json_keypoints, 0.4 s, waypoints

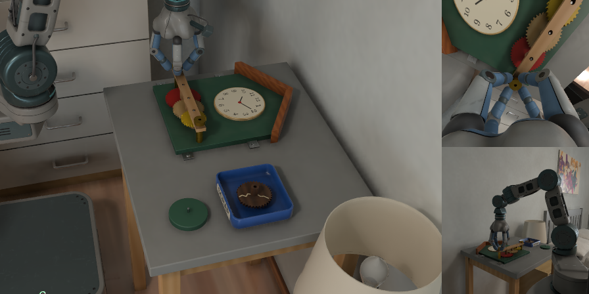R 502 -41 70, 0 0 -100, -98 20 0, 23, tips 0 -21 159, 21 0 158, 0 22 158, -21 0 158. Base. Camera 256 -1266 937, 21 71 -67, 97 -25 4
{"arm": {"points": [502.1, -40.6, 190.5, 523.0, -44.9, 70.4, 480.4, -36.3, 70.6], "thumb": [0.0, -20.7, 158.5], "index": [21.2, 0.0, 157.9], "middle": [0.0, 21.7, 157.9], "ring": [-21.2, 0.0, 157.5]}, "base": [0.0, 0.0, 0.000]}

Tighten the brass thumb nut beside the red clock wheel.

{"arm": {"points": [501.7, -41.0, 190.1, 512.6, -47.3, 70.1, 490.1, -34.3, 70.1], "thumb": [0.0, -6.6, 150.9], "index": [2.4, 0.0, 147.5], "middle": [0.0, 1.4, 147.5], "ring": [-4.0, 0.0, 148.2]}}
